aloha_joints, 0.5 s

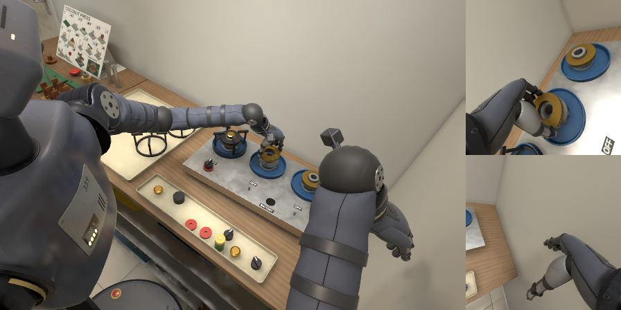R joints 85 18 -57 90 49 -103 55, 608 -58 432, 0 0 -100, 100 0 0, 96, tips 15 -12 123, 21 106 124, 4 106 125, -13 107 122, -28 104 102. L joints 22 47 -11 90 31 -70 30, 581 461 140, 0 0 -100, -93 -36 0, 55, tips 15 1 125, 15 -93 127, 6 -45 63, -10 -43 56, -22 -42 51. Torso joints 823. Base. Camera 323 -285 871, 10 70 -71, 99 -6 9
[0.379, 0.817, -0.199, 1.564, 0.543, -1.227, 0.526, 0.57, 0.015, 0.001, 0.125, 0.015, -0.093, 0.127, 0.006, -0.045, 0.063, -0.010, -0.043, 0.056, -0.022, -0.042, 0.051, 1.485, 0.322, -0.992, 1.572, 0.863, -1.805, 0.955, 1.00, 0.015, -0.012, 0.123, 0.021, 0.106, 0.124, 0.004, 0.106, 0.125, -0.013, 0.107, 0.122, -0.028, 0.104, 0.102, 0.823, 0.000, 0.000, 0.000]

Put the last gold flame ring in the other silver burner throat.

[0.371, 0.790, -0.215, 1.519, 0.517, -1.178, 0.522, 0.41, 0.016, -0.020, 0.126, 0.015, -0.081, 0.128, 0.006, -0.045, 0.063, -0.010, -0.044, 0.055, -0.021, -0.042, 0.051, 1.485, 0.324, -0.992, 1.574, 0.863, -1.805, 0.956, 1.00, 0.015, -0.012, 0.123, 0.021, 0.106, 0.124, 0.004, 0.106, 0.125, -0.013, 0.107, 0.122, -0.028, 0.104, 0.102, 0.823, 0.000, 0.000, 0.000]
